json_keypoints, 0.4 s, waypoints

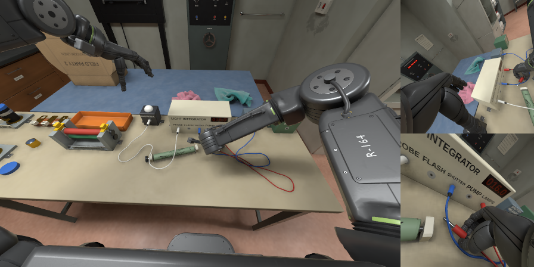R 495 -37 12, 3 4 -100, 93 -36 2, 13, tips 13 26 104, 20 53 105, 5 51 105, -8 34 56, -18 33 50. L 526 217 316, 4 -8 -100, -78 61 -8, 81, tips 13 10 103, 18 -89 104, 3 -90 105, -11 -90 102, -24 -88 86. Base. Camera 132 4 522, 66 3 -75, 4 -100 0
{"right": {"points": [490.7, -42.1, 132.1, 479.4, -31.2, 12.0, 510.3, -43.0, 12.6], "thumb": [13.1, 26.2, 104.3], "index": [19.7, 52.5, 105.3], "middle": [5.1, 51.2, 105.1], "ring": [-8.4, 33.7, 55.6], "little": [-18.3, 33.0, 50.4]}, "left": {"points": [520.4, 226.3, 435.9, 486.2, 247.9, 312.2, 565.1, 186.1, 320.5], "thumb": [12.6, 10.3, 103.3], "index": [17.7, -89.0, 104.3], "middle": [3.3, -89.5, 105.2], "ring": [-10.6, -90.1, 102.1], "little": [-23.7, -87.9, 85.7]}, "base": [0.0, 0.0, 0.000]}

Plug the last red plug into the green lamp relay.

{"right": {"points": [491.0, -42.0, 131.4, 481.0, -31.7, 11.4, 509.1, -42.4, 11.9], "thumb": [13.0, 25.5, 104.5], "index": [19.7, 53.5, 105.3], "middle": [5.1, 43.3, 105.2], "little": [-18.1, 33.1, 49.7]}, "left": {"points": [520.7, 226.5, 435.6, 486.6, 248.2, 312.0, 565.5, 186.3, 320.3]}}
